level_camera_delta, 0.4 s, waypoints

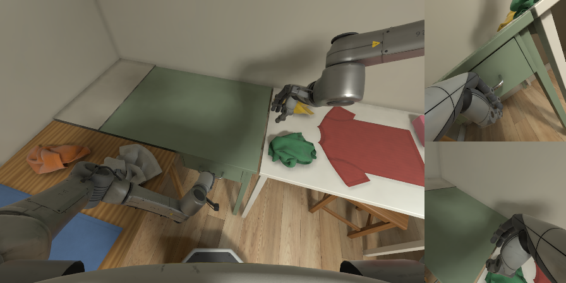R 220 440 444, -26 97 2, 8 0 100, 34, tips 14 25 134, 25 76 135, 7 76 135, -11 76 132. L -11 842 363, 6 98 21, -28 22 -94, 0, tips 17 -42 133, 25 -54 135, 5 -48 132, -11 -55 131. Base. Head 0 53. Camera 1504, 0 80 60, 100 0 0

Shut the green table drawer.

R500501501500500500501t500500500i500501500m500500501r500499500 L495500494498500500508t499508501i501491502m500483505r500489502 B500500500 E500500
